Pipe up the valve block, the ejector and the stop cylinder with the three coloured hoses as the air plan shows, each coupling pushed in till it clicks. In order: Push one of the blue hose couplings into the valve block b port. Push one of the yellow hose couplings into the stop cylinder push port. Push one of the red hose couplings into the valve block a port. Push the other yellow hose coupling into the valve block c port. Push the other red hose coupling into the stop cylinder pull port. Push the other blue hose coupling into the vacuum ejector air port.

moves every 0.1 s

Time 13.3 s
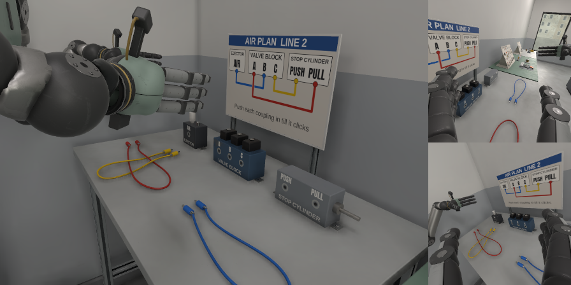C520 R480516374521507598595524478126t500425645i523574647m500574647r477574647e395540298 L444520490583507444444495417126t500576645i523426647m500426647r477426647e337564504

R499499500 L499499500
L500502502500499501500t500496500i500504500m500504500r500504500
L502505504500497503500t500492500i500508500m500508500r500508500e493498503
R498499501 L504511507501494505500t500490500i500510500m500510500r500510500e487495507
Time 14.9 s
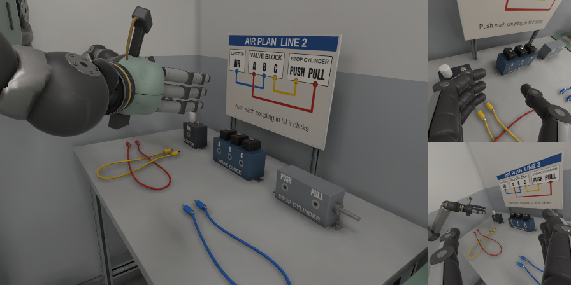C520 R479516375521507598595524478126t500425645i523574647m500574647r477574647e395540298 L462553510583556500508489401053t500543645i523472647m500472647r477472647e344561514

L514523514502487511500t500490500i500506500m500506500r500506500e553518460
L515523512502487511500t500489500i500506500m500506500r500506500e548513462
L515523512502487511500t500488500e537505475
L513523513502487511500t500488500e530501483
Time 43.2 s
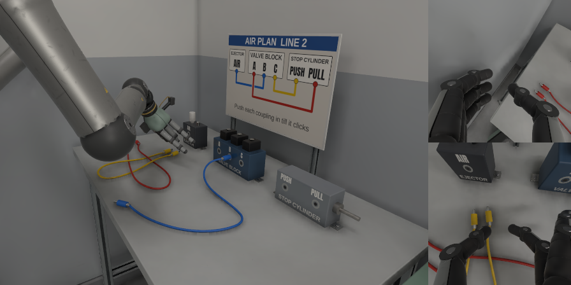C520 R464587498537582543574501433027t500477645i523595636m500522647r477599632e452544381 L374553548524577560593500462024t500522645i523480647m500480647r477480647e321549459

R482501515500498500500e500497518
R489500508i500504497
Rt500501500
Ri500504497m500499500
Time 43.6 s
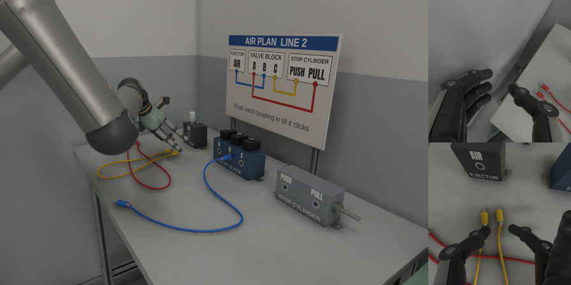C520 R461587501537582543575501434027t500477645i523598633m500522647r477599632e452543386 L374553548524577560592500462024t500522645i523480647m500480647r477480647e321549459

Ri500504496
Ri500504496
R503506503
R508516508i500502498
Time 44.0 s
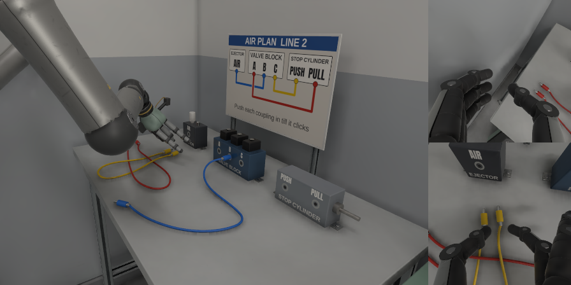C520 R462589502537582543575501434025t500478645i523598633m500521647r477599632e452543386 L374553548524577560593500462024t500522645i523480647m500480647r477480647e321549459

R511524510501499500500
R511527510
R507524506i500506495
R502519502
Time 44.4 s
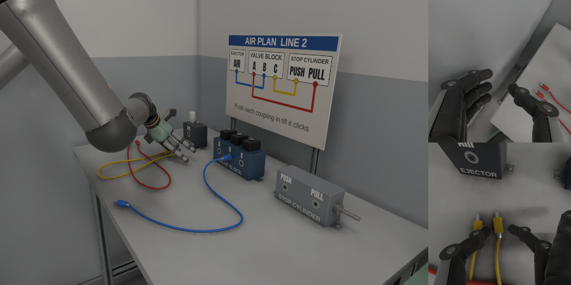C520 R466600506536582544576501435025t500478645i523599633m500521647r477599632e451543390 L374553548524577560593500462024t500522645i523480647m500480647r477480647e321549459

R500512499i500506494
Ri500503497
hold
R500499499i500503497
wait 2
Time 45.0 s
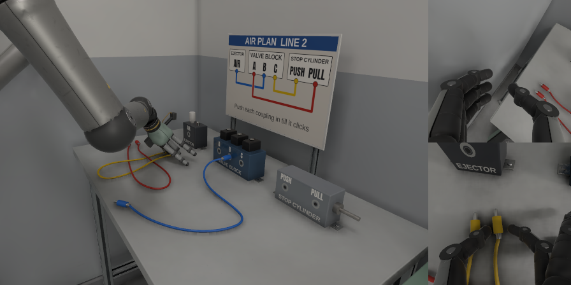C520 R466602506536582544576502435025t500478645i523600631m500521647r477599632e450543390 L374553548524577560593500462024t500522645i523480647m500480647r477480647e321549459

hold
R500499498
hold
R500499499
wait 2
R499500499t500501500i500502498m500498500r500503497
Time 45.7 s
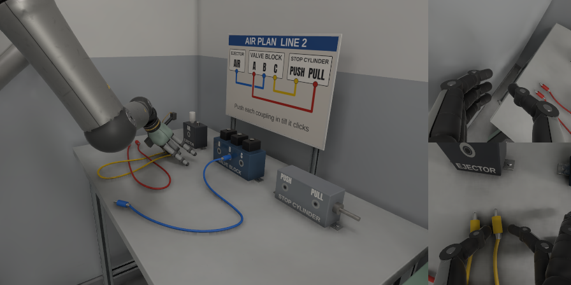C520 R466602506536582544576502435025t500478645i523600631m500521647r477599632e450543390 L374553548524577560593500462024t500522645i523480647m500480647r477480647e321549459

R499501500t500504500m500495500
Rm500495500
R499500499500500501500t500504500m500495500
Rt500504500i500503497m500495500
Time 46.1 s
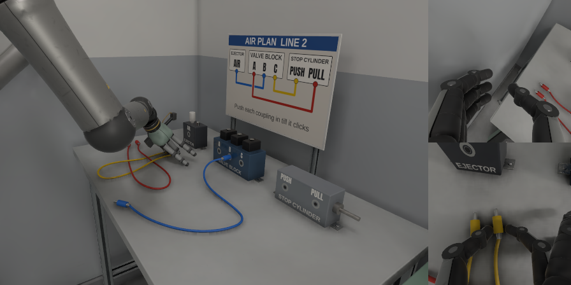C520 R466603506536582544576502435016t500481645i523599632m500516647r477599632e450543390 L374553548524577560593500462024t500522645i523480647m500480647r477480647e321549459

Rt500504500m500495500
Rt500504500m500495500
Rt500500501m500499499
Rt500512495i500502498m500481491r500502498
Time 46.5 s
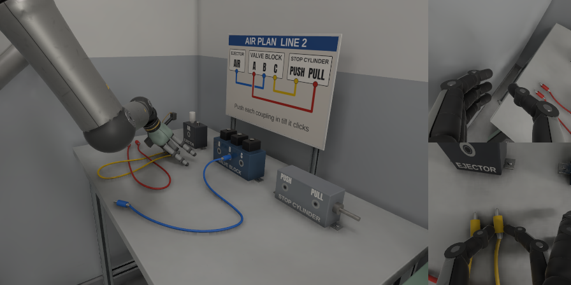C520 R466603506536582544576502435012t500483645i523599632m500513647r477599632e450543390 L374553548524577560593500462024t500522645i523480647m500480647r477480647e321549459

Rt500523488i500499501m500465478r500499501
Rt500532480i500496503m500456467r500496504
Rt500531481i500495504m500458469r500493505
Ri500494504m500458469r500492506
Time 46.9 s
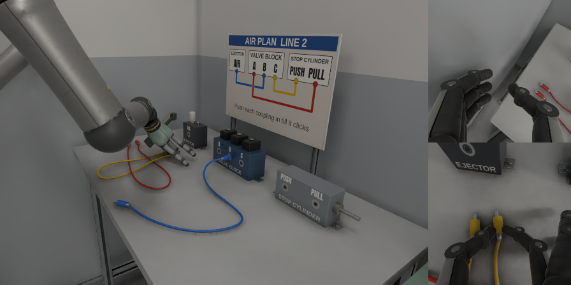C520 R466603506536582544576502435007t500486644i523595636m500511645r477598633e450543390 L374553548524577560593500462024t500522645i523480647m500480647r477480647e321549459

Ri500494504r500494505
R500497500t500529483r500494505
R500493500i500494504e503498501
R500486500i500494504r500492506
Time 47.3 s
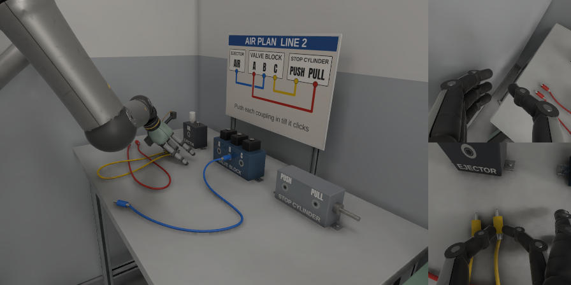C520 R466601506536582544576502435007t500486644i523588641m500511645r477593637e450543390 L374553548524577560593500462024t500522645i523480647m500480647r477480647e320549459

R501477498t500527484m500460472
R503467495t500522489i500496502m500466480r500495503
R506461489500501500500t500517493i500497502m500474487r500496503
R516468476500503499500t500515494i500498501m500477489r500498501
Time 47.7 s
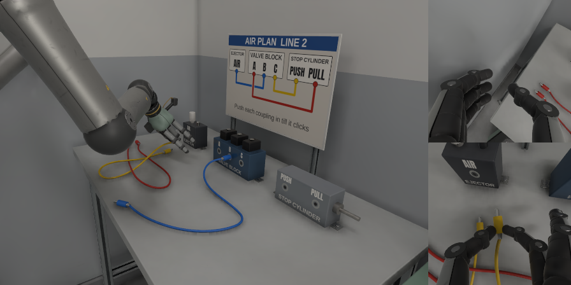C520 R468587503536582544575502434008t500485644i523583643m500511646r477587641e451543388 L374553548524577560593500462024t500522645i523480647m500480647r477480647e320549459

R525481463500504499500t500518491m500472484r500498501
R530490456499504499500t500522489i500503498m500467480
R531494455499504499500t500525487i500502499m500464477r500498501e499503465
R532496454499505499500t500524487i500500499r500498501e497502464
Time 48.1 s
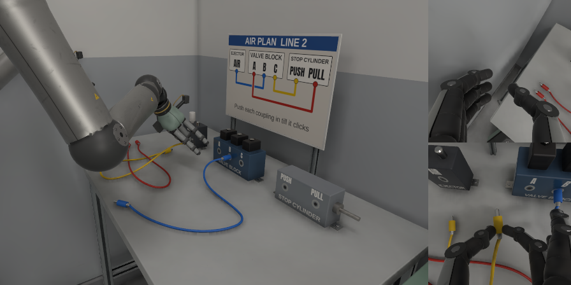C520 R480583484540582541571501429007t500485644i523584643m500511646r477585642e451545372 L374553548524577560592500462024t500522645i523480647m500480647r477480647e321549459

R530497455499505499500t500521490i500499500m500469482r500497501e492503467
R530497454499505499500t500518492i500499501m500473486r500497501e487503469
R530497455499504499500t500515493i500496502m500477488r500497501e484503472
R531498455499504499500i500497501m500477489r500496502e482502475
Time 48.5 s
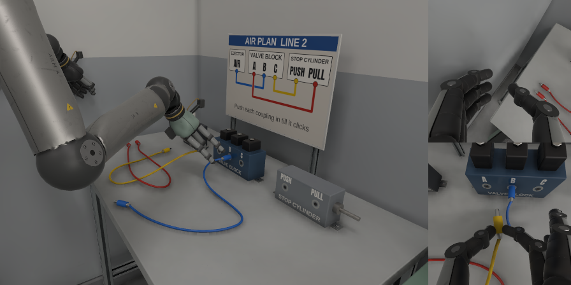C520 R494582464543582537566499425008t500485644i523581644m500511646r477581644e445546358 L374553548524577560593500462024t500522645i523480647m500480647r477480647e321549459

R530499455499505499500t500514494i500502499m500479489r500496502e481502479
R531500454499505499500i500500499e481502483
R530501455499505499500e482502486
R530502455499505499500i500500499r500499500e484501489
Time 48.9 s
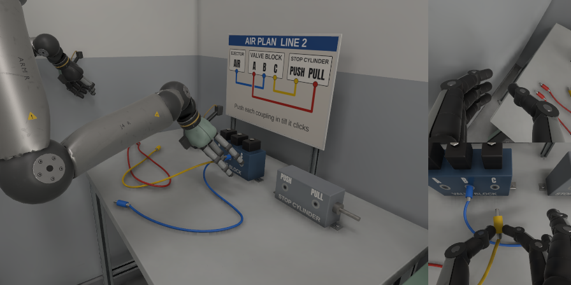C520 R507583445546582533561498420008t500485644i523580644m500511646r477578645e436547350 L374553548524577560592500462024t500522645i523480647m500480647r477480647e321549459

R530503455499505499500i500497501e487501492
R530504455499504499500e491500493
R530504455499504499500e495499493
R530504456499505499500e498498493
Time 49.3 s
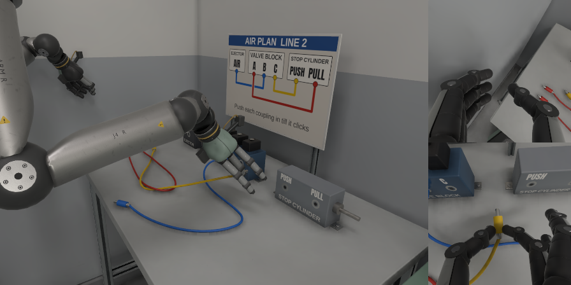C520 R520585425549582529555497417008t500485644i523578645m500511646r477577645e430547346 L374553548524577560592500462024t500522645i523480647m500480647r477480647e321549459

R530505456499505499500e502497493
R530508465499504499500e509496493
R531512476499503500500e516495495
R525513492
